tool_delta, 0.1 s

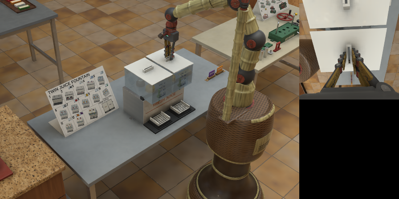R 134 1248 2075, 0 100 -1, -67 0 75, 18. Base. Camera 1616, 1 61 79, 100 -1 0

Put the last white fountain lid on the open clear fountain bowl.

R501499503499499500491 B500500500
